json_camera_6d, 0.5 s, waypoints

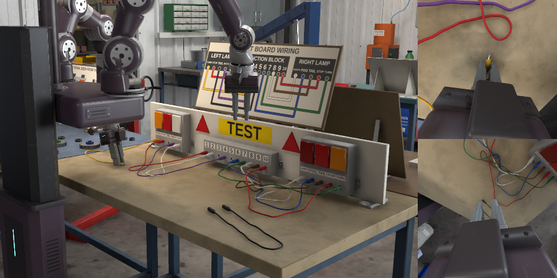R 93 -69 1574, 0 94 35, 100 1 -3, 21. L -334 85 2020, 20 98 8, -53 18 -83, 11. Base. Camera 530, 0 -98 -21
{"right": {"position": [0.093, -0.069, 1.574], "rotation": [0.035, -0.349, 0.936, 0.999, 0.008, -0.034], "gripper": 0.021}, "left": {"position": [-0.334, 0.085, 2.020], "rotation": [0.825, -0.127, -0.550, -0.527, 0.177, -0.831], "gripper": 0.011}, "base": [0.000, 0.000, 0.000]}

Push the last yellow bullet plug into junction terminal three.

{"right": {"position": [0.093, -0.069, 1.575], "rotation": [0.035, -0.349, 0.937, 0.999, 0.009, -0.034], "gripper": 0.021}, "left": {"position": [-0.321, 0.051, 2.009], "rotation": [0.841, -0.133, -0.524, -0.500, 0.176, -0.848], "gripper": 0.000}, "base": [0.000, 0.000, 0.000]}
